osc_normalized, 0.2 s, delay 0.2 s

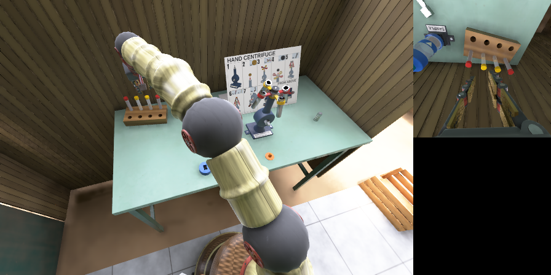R 626 635 199, 39 27 -88, -57 82 0, 34. Base. Camera 48 215 713, 57 12 -81, 22 -98 0

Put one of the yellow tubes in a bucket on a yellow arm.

[0.001, 0.003, -0.026, 0.000, 0.000, 0.000, 0.49, 0.000, 0.000, 0.000]
